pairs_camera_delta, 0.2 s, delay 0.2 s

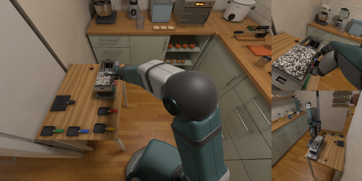R -155 -89 736, -47 46 76, 0 -86 51, 25, tips 16 19 125, 15 75 125, 6 44 74. Base. Head 33 56. Camera 698, 0 -56 -83

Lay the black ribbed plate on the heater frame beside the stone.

position x=+5 y=-22 z=-18 rotation rx=-0.5 ry=+0.3 rz=+1.5 grip=-6 thumb thumb_x=+0 thumb_y=+6 thumb_z=-1 index index_x=+0 index_y=-5 index_z=-1 middle middle_x=+0 middle_y=+0 middle_z=-1 | base forward=+0 left=+0 turn_left=+0.0
